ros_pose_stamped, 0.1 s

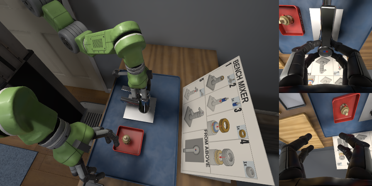R 484 -283 1042, 46 -10 -88, 21 98 0, 69, tips 19 -42 146, 18 43 146, -18 43 146, -18 -43 147. L 554 -22 991, 15 0 -99, 0 100 0, 20, tips 19 18 146, 18 -18 146, -18 -20 146, -18 21 146. Base. Camera 607 -306 1463, -13 51 -85, 98 18 -4
right_pose: {position: {x: 0.4840, y: -0.2826, z: 1.0420}, orientation: {x: 0.102, y: 0.965, z: -0.024, w: 0.239}}
right_gripper: {position: 0.0694}
right_thumb: {thumb_x: 0.0186, thumb_y: -0.0425, thumb_z: 0.1464}
right_index: {index_x: 0.0184, index_y: 0.0429, index_z: 0.1463}
right_middle: {middle_x: -0.0184, middle_y: 0.0429, middle_z: 0.1463}
right_ring: {ring_x: -0.0184, ring_y: -0.0426, ring_z: 0.1465}
left_pose: {position: {x: 0.5541, y: -0.0224, z: 0.9908}, orientation: {x: 0.002, y: 0.997, z: 0.000, w: 0.074}}
left_gripper: {position: 0.0199}
left_thumb: {thumb_x: 0.0190, thumb_y: 0.0177, thumb_z: 0.1457}
left_index: {index_x: 0.0184, index_y: -0.0182, index_z: 0.1459}
left_middle: {middle_x: -0.0184, middle_y: -0.0203, middle_z: 0.1459}
left_ring: {ring_x: -0.0184, ring_y: 0.0208, ring_z: 0.1458}
base: {forward: 0.0000, left: 0.0000, turn_left: 0.000}

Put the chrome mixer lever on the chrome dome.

right_pose: {position: {x: 0.4846, y: -0.2828, z: 1.0417}, orientation: {x: 0.102, y: 0.965, z: -0.024, w: 0.239}}
right_gripper: {position: 0.0701}
right_thumb: {thumb_x: 0.0186, thumb_y: -0.0426, thumb_z: 0.1464}
right_index: {index_x: 0.0184, index_y: 0.0432, index_z: 0.1463}
right_middle: {middle_x: -0.0184, middle_y: 0.0432, middle_z: 0.1464}
right_ring: {ring_x: -0.0184, ring_y: -0.0429, ring_z: 0.1465}
left_pose: {position: {x: 0.5536, y: -0.0220, z: 0.9895}, orientation: {x: 0.002, y: 0.997, z: 0.000, w: 0.072}}
left_gripper: {position: 0.0051}
left_thumb: {thumb_x: 0.0175, thumb_y: 0.0026, thumb_z: 0.1396}
left_index: {index_x: 0.0204, index_y: 0.0057, index_z: 0.1351}
left_middle: {middle_x: -0.0164, middle_y: 0.0047, middle_z: 0.1358}
left_ring: {ring_x: -0.0164, ring_y: -0.0051, ring_z: 0.1341}
